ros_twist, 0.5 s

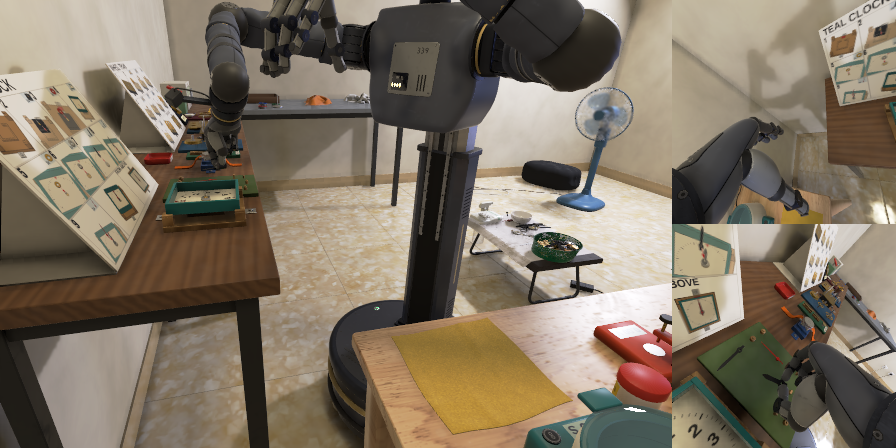R 501 -246 916, 0 0 -100, -29 -96 0, 1, tips 18 34 106, 19 56 108, 7 45 64, -10 42 58, -22 42 52. L 590 155 1153, 0 0 -100, -100 0 0, 96, tips 15 12 123, 21 -106 124, 4 -106 125, -13 -107 122, -28 -104 102. Base. Camera 946 544 1166, -67 -63 -40, -69 72 2

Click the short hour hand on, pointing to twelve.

right_twist: {linear: {x: 0.124, y: 0.145, z: 0.014}, angular: {x: 0.00, y: 0.00, z: -0.51}}
right_gripper: {position: 0.000}
right_thumb: {thumb_x: 0.001, thumb_y: 0.007, thumb_z: -0.003}
right_index: {index_x: 0.001, index_y: -0.006, index_z: -0.004}
right_middle: {middle_x: 0.000, middle_y: 0.001, middle_z: -0.003}
right_ring: {ring_x: 0.000, ring_y: 0.002, ring_z: -0.002}
right_little: {little_x: 0.001, little_y: 0.000, little_z: -0.002}
left_twist: {linear: {x: 0.000, y: 0.000, z: 0.000}, angular: {x: 0.00, y: 0.00, z: 0.00}}
left_gripper: {position: 0.096}
left_thumb: {thumb_x: 0.000, thumb_y: 0.000, thumb_z: 0.000}
left_index: {index_x: 0.000, index_y: 0.000, index_z: 0.000}
left_middle: {middle_x: 0.000, middle_y: 0.000, middle_z: 0.000}
left_ring: {ring_x: 0.000, ring_y: 0.000, ring_z: 0.000}
left_little: {little_x: 0.000, little_y: 0.000, little_z: 0.000}
cmd_vel: {linear: {x: 0.000, y: 0.000}, angular: {z: 0.000}}
